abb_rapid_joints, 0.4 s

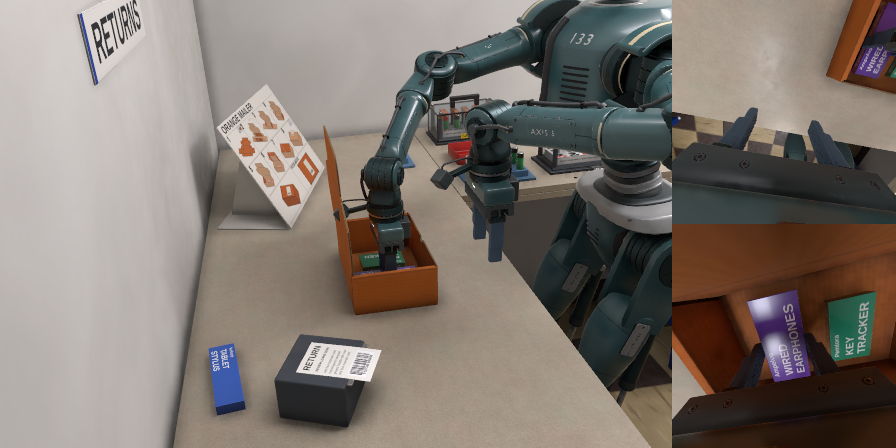R joints 85 -14 -120 48 105 -65 60, 501 92 39, 1 0 -100, 1 -100 0, 56. L joints 97 69 -102 126 89 -83 57, 359 268 173, 0 -1 -100, 0 -100 1, 71. Torso joints 448. Base. Camera 674 1203 681, -6 -90 -43, -99 11 -8
T_ROB_R: MoveAbsJ [84.7,-13.8,-119.6,48.4,105.4,-65.2,59.6], vmax, fine, tool0;
T_ROB_R: g_MoveTo 56.4;
T_ROB_L: MoveAbsJ [96.7,68.7,-102.2,126.2,88.9,-83.1,57.1], vmax, fine, tool0;
T_ROB_L: g_MoveTo 71.4;
Set_torso [447.6];
Set_base [0.0,0.0,0.0];

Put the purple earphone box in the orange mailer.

T_ROB_R: MoveAbsJ [82.7,-14.4,-119.9,46.1,104.6,-64.5,58.7], vmax, fine, tool0;
T_ROB_R: g_MoveTo 73.4;
